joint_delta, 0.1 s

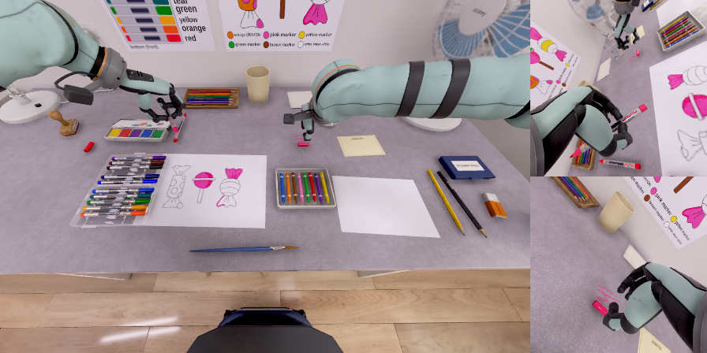R joints 120 59 -94 102 85 -76 102, 653 -108 51, 0 0 -100, 100 0 0, 10, tips 14 23 90, 15 56 91, 6 37 62. L joints 104 81 -68 96 131 -69 -1, 624 215 121, 0 0 -100, -54 84 0, 1, tips 15 -28 90, 16 -46 92, 6 -37 55. Torso joints 65. Base. Head 0 33. Camera 287 1 390, 55 0 -83, 0 -100 0

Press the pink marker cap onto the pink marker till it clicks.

R465488488499446527515499t501500500i500500500m500500500 L502501501501501499501499t501498499i501503498m500500500 B500500500
